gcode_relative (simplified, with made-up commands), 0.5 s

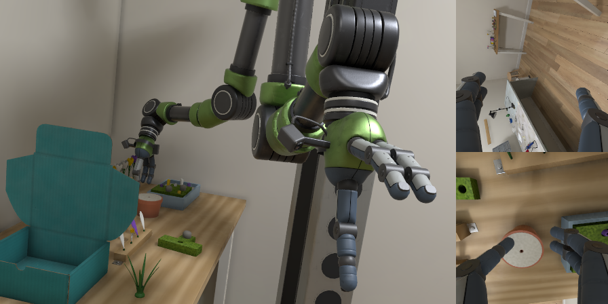R 363 -441 100, 1 -3 -100, -32 -95 2, 52, tips 0 -35 145, 12 34 147, -12 34 147. L 82 710 389, 1 83 -56, 2 -56 -83, 126, tips 0 75 145, 12 -74 147, -12 -74 147. Base. Camera 279 1119 534, -12 -97 -19, -99 10 12

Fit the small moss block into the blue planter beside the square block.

T1 G91 G1 X88.5 Y76.6 Z-15.9 A-0.2 B1.1 C21.1 S52.1
T2 G91 G1 X0.3 Y-0.2 Z0.1
